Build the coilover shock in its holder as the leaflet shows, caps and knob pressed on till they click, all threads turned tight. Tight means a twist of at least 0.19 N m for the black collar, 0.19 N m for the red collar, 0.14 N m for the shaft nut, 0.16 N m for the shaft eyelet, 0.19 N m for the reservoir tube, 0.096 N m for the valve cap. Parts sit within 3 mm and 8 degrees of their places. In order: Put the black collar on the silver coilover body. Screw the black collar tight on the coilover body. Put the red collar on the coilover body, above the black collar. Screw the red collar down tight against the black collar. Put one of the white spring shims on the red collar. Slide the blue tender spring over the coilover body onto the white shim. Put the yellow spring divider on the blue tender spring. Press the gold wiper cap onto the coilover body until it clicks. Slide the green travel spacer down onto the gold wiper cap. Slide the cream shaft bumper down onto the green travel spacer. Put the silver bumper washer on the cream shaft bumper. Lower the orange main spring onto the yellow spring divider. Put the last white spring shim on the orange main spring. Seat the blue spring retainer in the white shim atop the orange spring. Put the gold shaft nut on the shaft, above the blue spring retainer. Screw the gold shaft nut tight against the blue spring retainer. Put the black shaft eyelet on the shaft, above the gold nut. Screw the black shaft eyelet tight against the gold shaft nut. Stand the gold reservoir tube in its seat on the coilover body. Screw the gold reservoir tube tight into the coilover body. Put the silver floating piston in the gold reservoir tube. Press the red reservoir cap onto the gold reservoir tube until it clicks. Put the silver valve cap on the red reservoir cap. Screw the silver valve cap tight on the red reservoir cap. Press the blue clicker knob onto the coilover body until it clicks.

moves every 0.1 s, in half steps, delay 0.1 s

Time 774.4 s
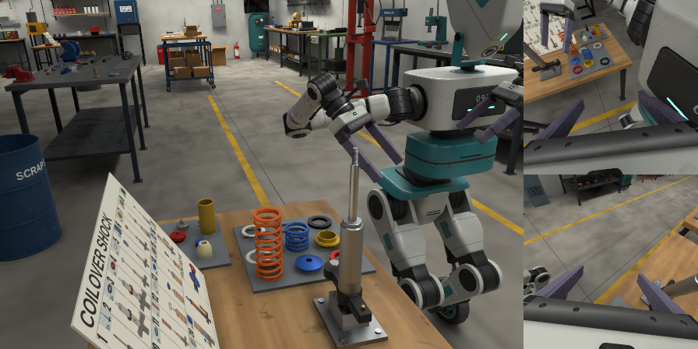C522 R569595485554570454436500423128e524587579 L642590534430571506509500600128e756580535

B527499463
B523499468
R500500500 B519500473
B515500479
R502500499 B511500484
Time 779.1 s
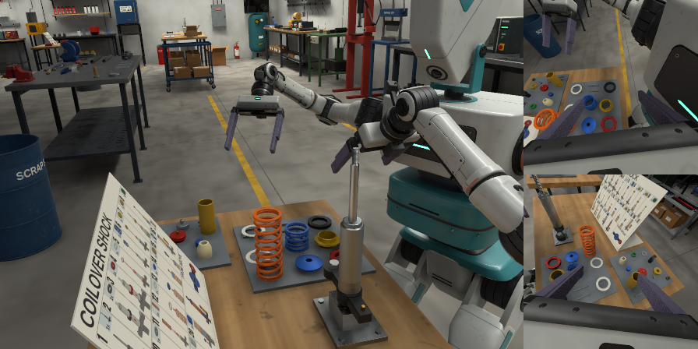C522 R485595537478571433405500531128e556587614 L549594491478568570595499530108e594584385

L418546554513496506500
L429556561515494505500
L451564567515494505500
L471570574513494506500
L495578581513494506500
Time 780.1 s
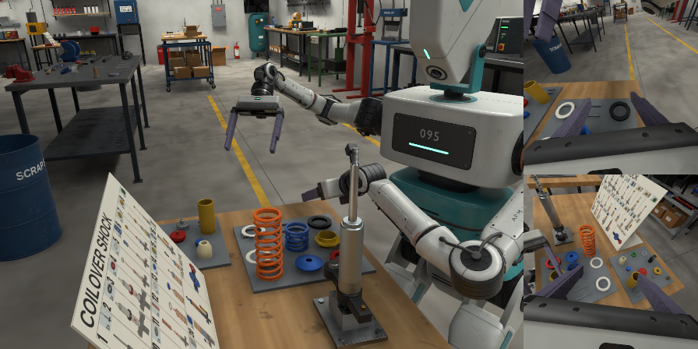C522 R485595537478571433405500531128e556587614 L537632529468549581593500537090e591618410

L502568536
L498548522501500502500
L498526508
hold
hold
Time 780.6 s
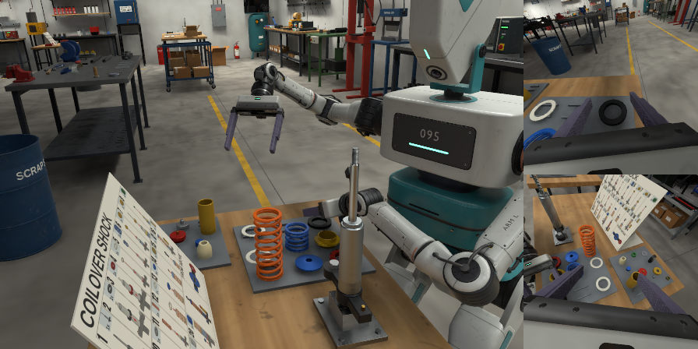C522 R485595537478571433405500531128e556587614 L537645536467547582593500538090e593623415

hold
hold
L507482484494508497507
L517464465485518495518
L527448446477528492500
L535434432470536492529
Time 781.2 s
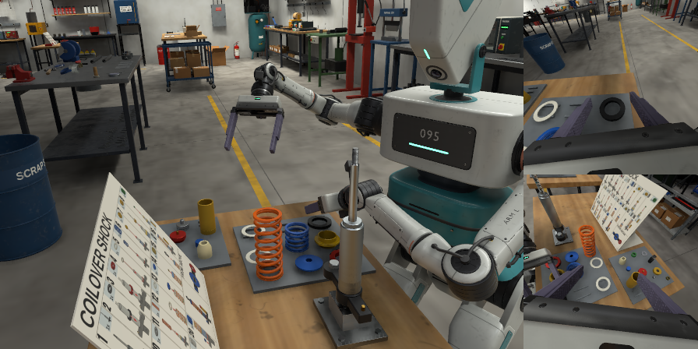C522 R485595537478570433405500531128e556587614 L541636527481559579597500523109e587612408

L540422429469538494500
L539422432475532496500
L523432448489508497500
L506446469502484499500
L491468500502474499500
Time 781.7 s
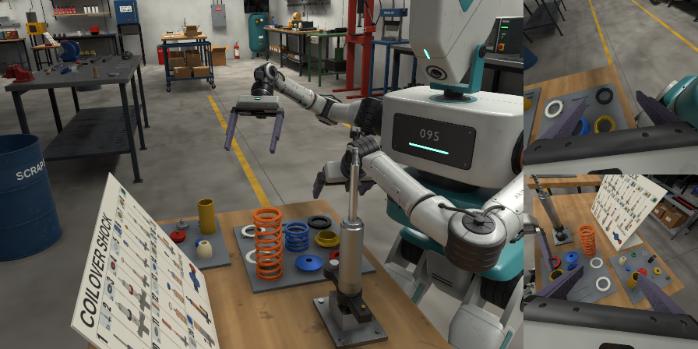C522 R485595537478570433405500531128e556587614 L547619514488568572599500516119e584592399

L480490530495472498500
L474512556483474494500
L470524568475476493500
L475526560475482493500
L482520545483488494500
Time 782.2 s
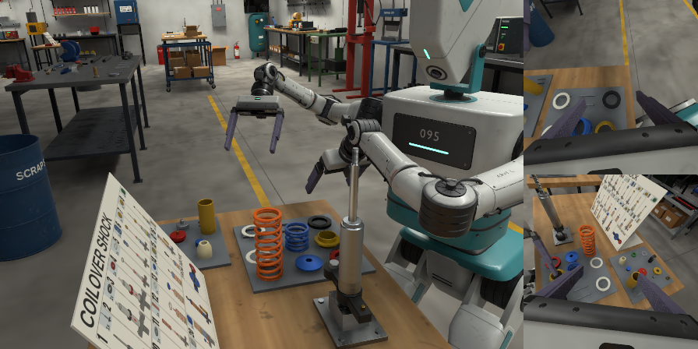C522 R485595537478571433405500531128e556587614 L540623529479581555593499536119e573581417

L491510524492492498500
hold
hold
hold
hold
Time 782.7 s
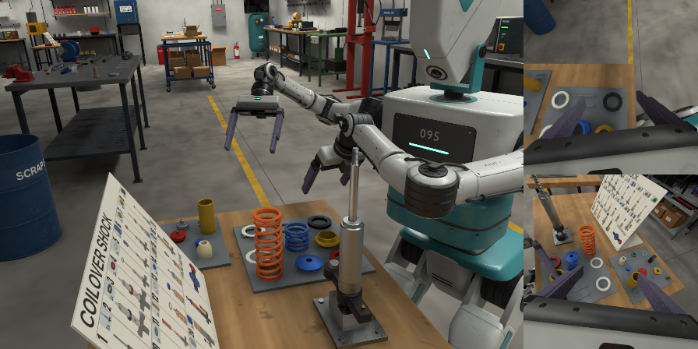C522 R485595537478571433405500531128e556587614 L539623530478582553592500538119e571579422

L502480483495494498500
L507458464490488494496
L512438445484480493500
L514426432481474490493
L512442447486480492500
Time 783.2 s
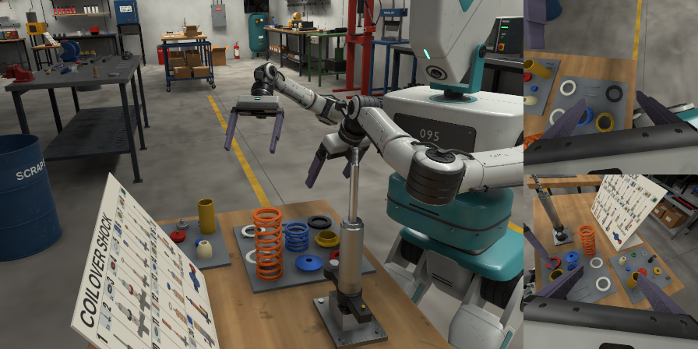C522 R485595537478570433405500531128e556587614 L542611519476588541586500551119e572568420

L505476476
L500496496
hold
hold
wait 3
L489516504510504506497
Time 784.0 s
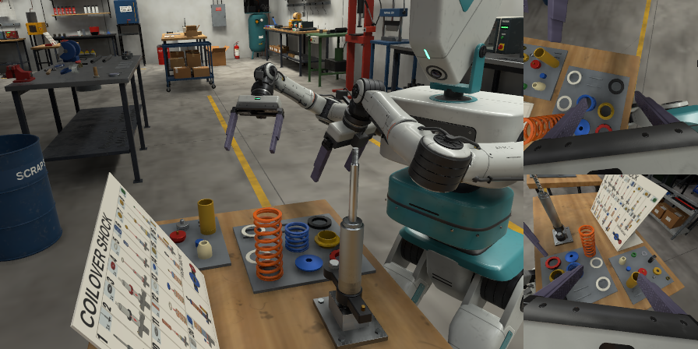C522 R485595537478571433405500531128e556587614 L542608516476589538584500554112e572565419

L475536509521508513500
L470558517529512518500
L470574528533516518491
L482590545532514516500
L496598558528512514494
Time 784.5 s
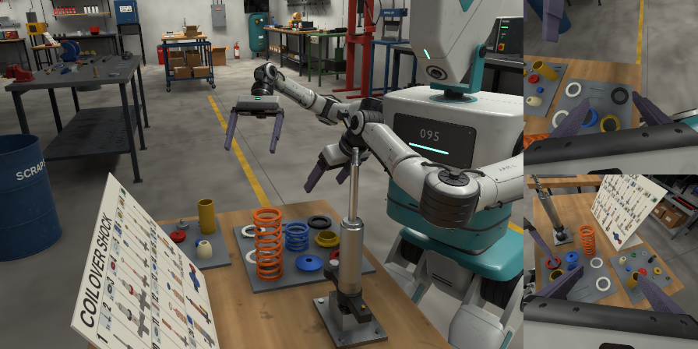C522 R485595537478571433405500531128e556587614 L535622521470575560589500545100e577588410

L505592562525510511500
L506580554521508509497
L505560541516504507500
L504542528509502504500
L502522515504502502500
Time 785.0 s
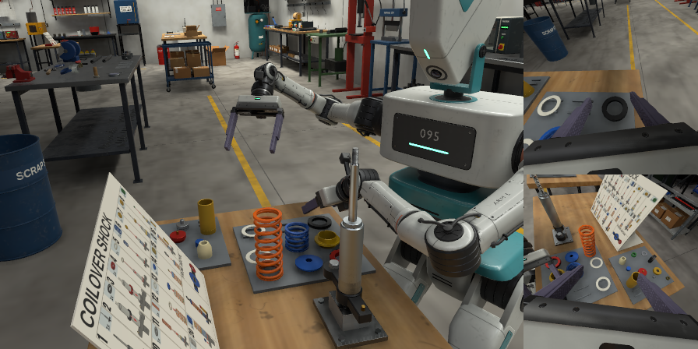C522 R485595537478571433405500531128e556587614 L536644535469559575592500538091e582608414

hold
hold
L500500500
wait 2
L500520500
L500538500
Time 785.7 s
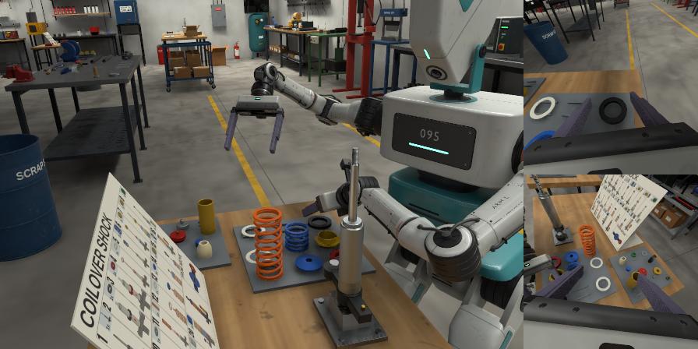C522 R485595537478571433405500531128e556587614 L537648537469558575593500538091e582609415

L500540500
L499532498
L500518500502500499500
L500506500
hold
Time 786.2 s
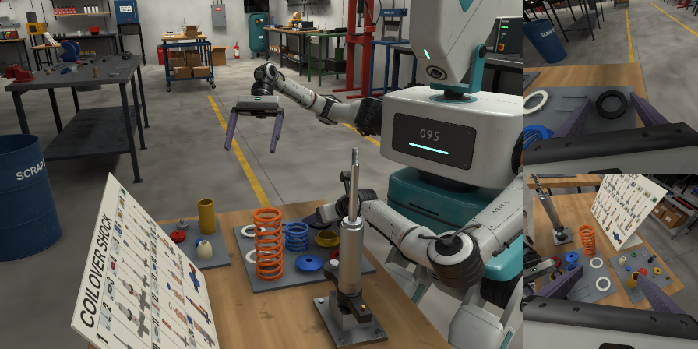C522 R485595537478571433405500531128e556587614 L537654537469558576593500538091e584613415

L500500500500500500473
hold
L500500500
hold
hold
hold
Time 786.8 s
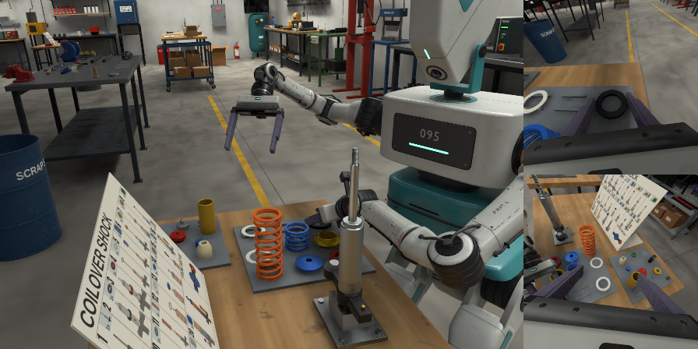C522 R485595537478571433405500531128e556587614 L537654537469558576593500538073e584613415

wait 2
L500474500
L500448496
L501426477500496500500
L500412456500492500500
L500404436500488500500e505452444
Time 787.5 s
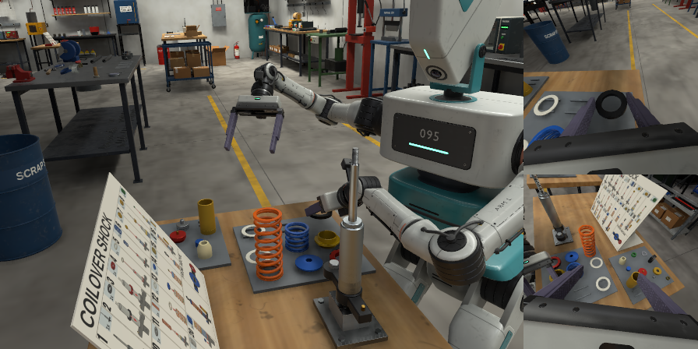C522 R485595537478570433405500531128e556587614 L537636530466558574591500542073e583607410

L500404419500486500500e513446433
L501404412500486500500
L500402410500486500500
L500402410500484500500
L500402410500484500500
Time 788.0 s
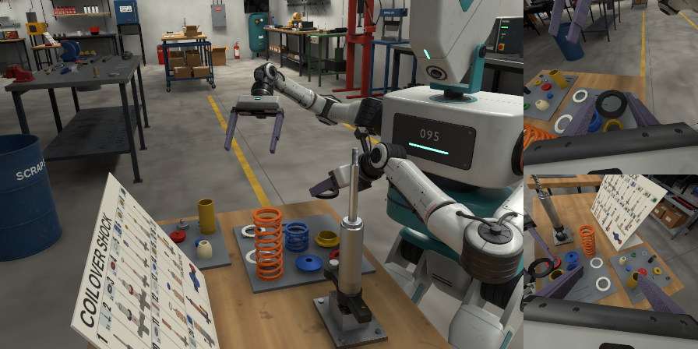C522 R485595537478570432405500531128e556587614 L537609505455558568584500555073e589592392

L500402410500484500500
L500402410500484500500e545436445
L500402410500484500500
L500402410500484500500
L499402409500484500500
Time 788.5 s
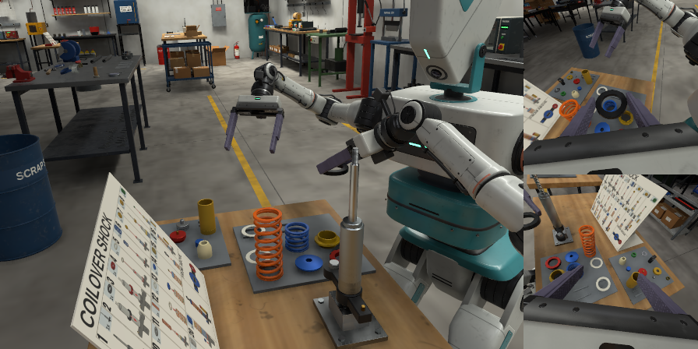C522 R485595537478570433405500531128e556587614 L537583481445558561574500567073e602576378

L497402410500484500500
L498400411500484500500
L499402409500484500500
L500410408500486500500
L500422406500488500500
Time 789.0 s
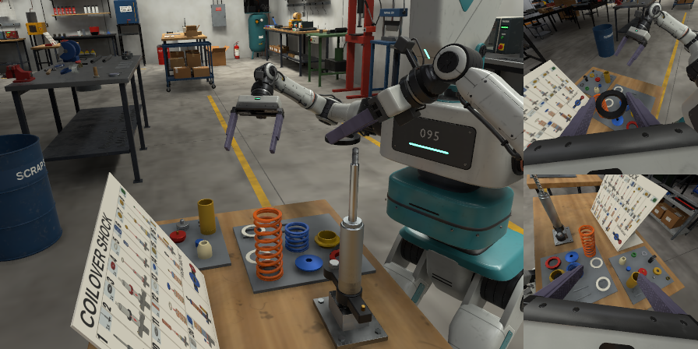C522 R485595537478570433405500531128e556587614 L538557456438558553564500576073e614564372

L499448402500490500500
L500478399500494500500
L500500410
L500516431
L500536459
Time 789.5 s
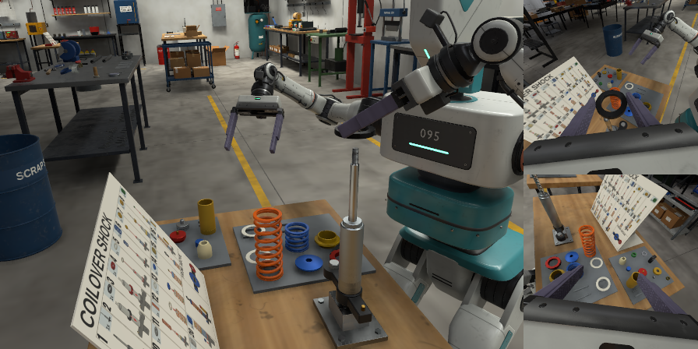C522 R485595537478570433405500531128e556587614 L538554434436558550562500579073e625567368

L501558481
L499586494
L499608498
L500612500
L503600501
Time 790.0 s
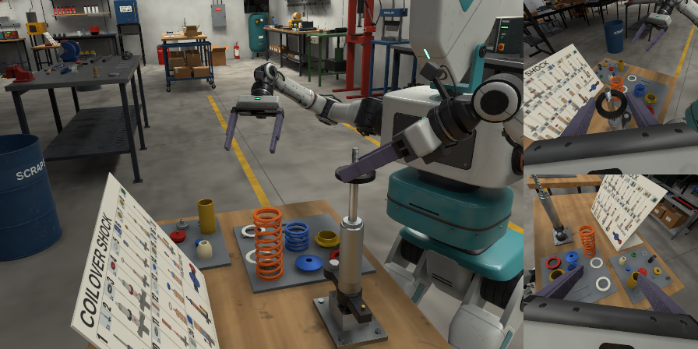C522 R485595537478571433405500531128e556587614 L538578431435558550561500579073e634582366

L503576501
L500554500
L499528498
hold
hold
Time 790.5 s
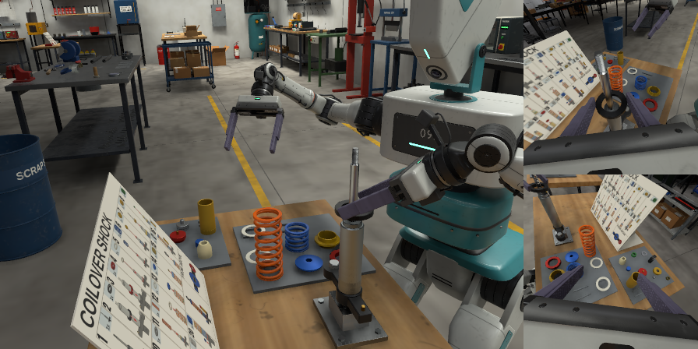C522 R485595537478571433405500531128e556587614 L538590431436558550562500579073e639588366

hold
hold
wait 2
L497514499
L496528500
L497534499
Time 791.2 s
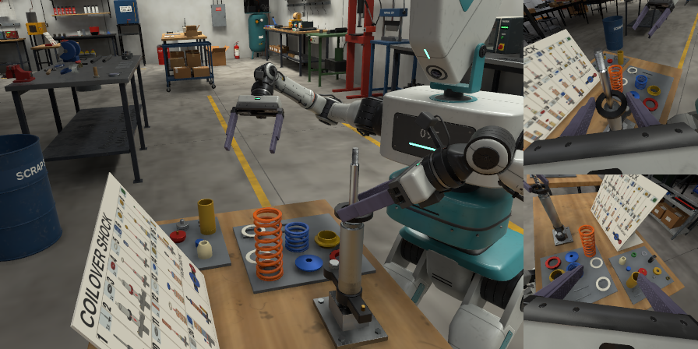C522 R485595537478571433405500531128e556587614 L537594431436558550562500579073e640589366

L500536500
L500546500e519512501
L499558498
L500572500
L502586499
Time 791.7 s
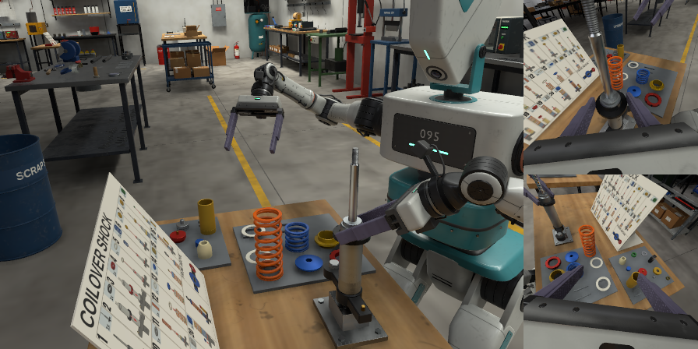C522 R485595537478571433405500531128e556587614 L537608431436558550562500579073e645595367

L502590499
L500586500
L500570500
L500552500
L500536500
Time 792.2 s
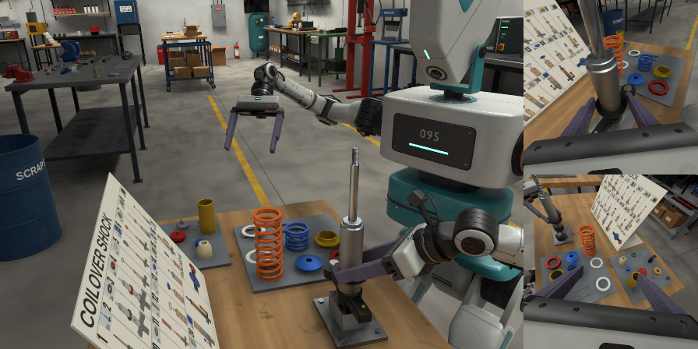C522 R485595537478571433405500531128e556587614 L537630431436558550562500579073e650602370

L500524500
L500512500
hold
hold
L501504502499518498500
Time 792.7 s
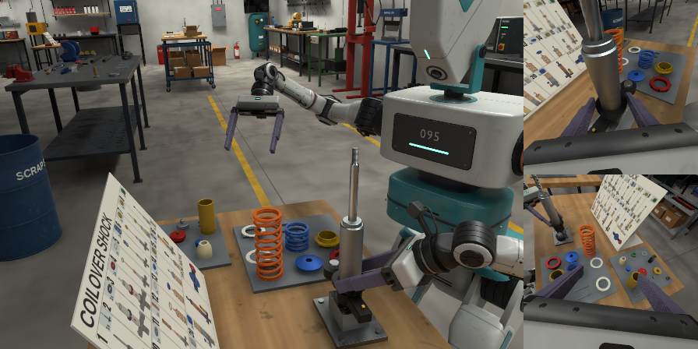C522 R485595537478571433405500531128e556587614 L537632431435557550562500579073e650604370

L503506501499538498500
L503506501499546498500
L503506501499544498500
L503506501497544499500
L503506501497546499500
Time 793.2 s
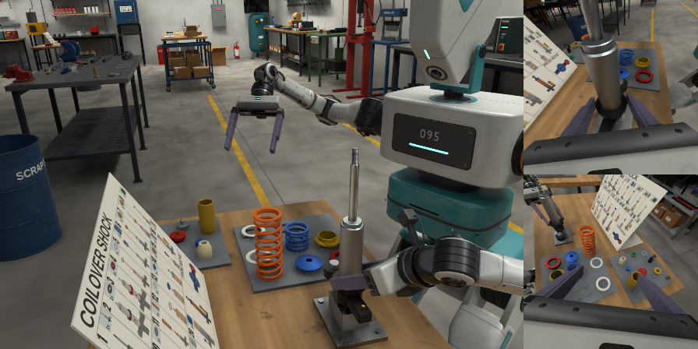C522 R485595537478571433405500531128e556587614 L538632431460557572588500548073e638605372

L503504501499546498500
L503504501500542500500
L503504501498526501500
L503504501497508499510
L501504502497500499507
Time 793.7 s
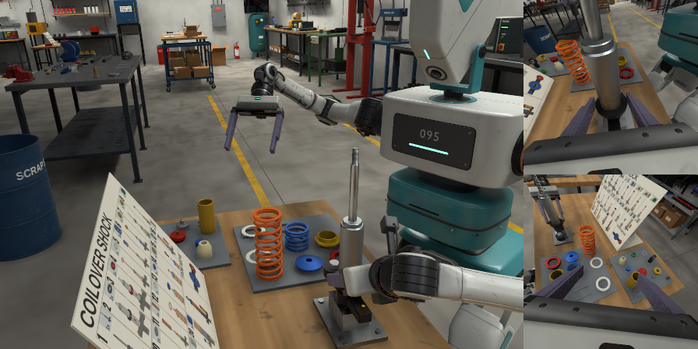C522 R485595537478571433405500531128e556587614 L538632431483557580598500521073e624605374

hold
hold
hold
hold
hold
hold
